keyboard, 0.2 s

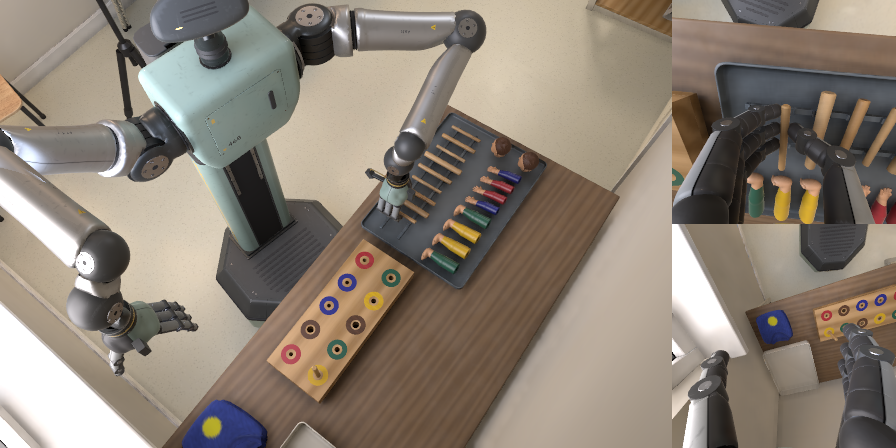R -404 992 249, 0 100 0, 77 0 64, 126, tips 0 -75 145, 23 74 147, 0 74 147, -23 74 147. L 80 1407 727, -1 100 -7, 60 6 80, 6, tips 0 13 145, 23 -11 146, 0 -11 146, -23 -10 147. Base. Camera 1454, -6 90 44, 100 6 0

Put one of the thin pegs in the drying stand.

L> a10 r18 s15 k1 q4 j5 x6
